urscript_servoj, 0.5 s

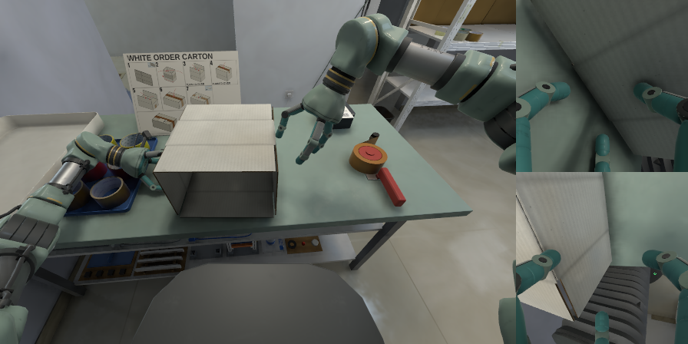R joints 101 35 -88 89 -93 102 -29, 505 -99 183, -15 38 -91, -62 -76 -22, 100, tips 0 -59 147, 50 29 147, -50 29 147. L joints 51 42 -35 57 -98 111 -123, 558 263 35, 1 -91 -42, 0 -42 91, 80, tips 0 47 146, 42 -24 147, -42 -23 147. Torso joints 269. Base. Head 0 46. Camera 107 3 506, 69 0 -72, 0 -100 0
servoj([1.7601, 0.6025, -1.5308, 1.5446, -1.6282, 1.7839, -0.5146]) # right
rq_move(76) # right
set_thumb([0.000, -0.059, 0.147]) # right
set_index([0.050, 0.029, 0.147]) # right
set_middle([-0.050, 0.029, 0.147]) # right
servoj([0.8841, 0.7404, -0.6111, 1.0029, -1.7132, 1.9457, -2.1428]) # left
rq_move(112) # left
set_thumb([0.000, 0.047, 0.146]) # left
set_index([0.042, -0.024, 0.147]) # left
set_middle([-0.042, -0.023, 0.147]) # left
set_torso([0.269])
set_base([0.000, 0.000, 0.0000])
set_head([-0.0005, 0.8001])

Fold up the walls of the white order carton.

servoj([1.2683, 0.8100, -1.2176, 1.6701, -1.3659, 1.2621, -0.7241]) # right
rq_move(72) # right
set_thumb([0.000, -0.061, 0.147]) # right
servoj([0.8858, 0.7407, -0.6139, 1.0064, -1.7171, 1.9442, -2.1383]) # left
rq_move(109) # left
set_thumb([0.000, 0.049, 0.147]) # left
set_middle([-0.042, -0.023, 0.146]) # left
set_base([0.000, 0.000, 0.0001])
set_head([0.0018, 0.7999])
